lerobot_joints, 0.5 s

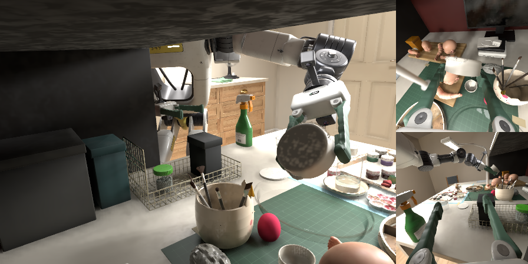R joints 69 16 -114 128 54 -26 -170, 323 162 185, 47 88 0, 88 -47 1, 106. L joints 92 59 -55 76 -34 -5 50, 835 489 211, 83 -25 -50, -45 -82 -35, 82. Torso joints 366. Camera 1275 395 377, -94 -21 -27, -20 98 -5
{"right_j1.pos": 69.4, "right_j2.pos": 16.1, "right_j3.pos": -114.2, "right_j4.pos": 127.6, "right_j5.pos": 53.6, "right_j6.pos": -26.2, "right_j7.pos": -170.1, "right_grip.pos": 86, "left_j1.pos": 92.1, "left_j2.pos": 58.8, "left_j3.pos": -54.7, "left_j4.pos": 76.0, "left_j5.pos": -34.1, "left_j6.pos": -5.4, "left_j7.pos": 49.7, "left_grip.pos": 66, "t1.pos": 366.3}

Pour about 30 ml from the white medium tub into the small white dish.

{"right_j1.pos": 70.0, "right_j2.pos": 15.9, "right_j3.pos": -113.9, "right_j4.pos": 126.9, "right_j5.pos": 53.0, "right_j6.pos": -26.6, "right_j7.pos": -168.7, "right_grip.pos": 86, "left_j1.pos": 90.3, "left_j2.pos": 57.2, "left_j3.pos": -55.2, "left_j4.pos": 73.0, "left_j5.pos": -32.0, "left_j6.pos": -4.0, "left_j7.pos": 47.8, "left_grip.pos": 56, "t1.pos": 366.0}
